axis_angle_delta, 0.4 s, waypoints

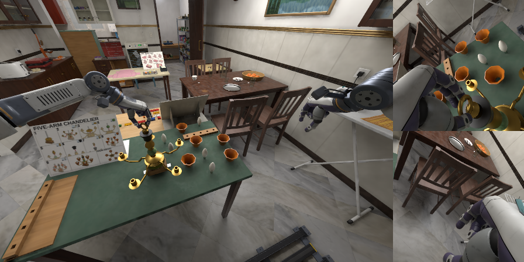R 541 -418 1179, 9 -2 -100, 98 -17 9, 26, tips 15 18 124, 15 76 125, 7 43 74, -10 40 66, -21 39 59. L 614 244 1121, 0 -1 -100, -43 91 -1, 17, tips 17 -30 125, 23 -63 126, 6 -61 125, -10 -40 66, -22 -39 60. Base. Head 0 40. Camera 135 1 1479, 77 0 -64, 0 -100 0

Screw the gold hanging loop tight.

right position: 0.0 -0.1 0.0; gripper: 2.7; thumb: 0.0 0.0 0.0; index: 0.0 0.0 0.0; middle: 0.0 0.0 0.0; ring: 0.0 0.0 0.0; little: -0.1 0.0 0.0
left position: 0.0 -0.3 0.0; rotation: 0.01 0.00 -1.00 13.4; gripper: 0.2; thumb: -1.0 -1.0 -0.4; index: 0.0 0.6 -0.1; middle: 0.0 0.1 0.0; ring: 0.0 0.0 0.0; little: 0.0 0.0 0.0
base: 0.0 0.0 0.0
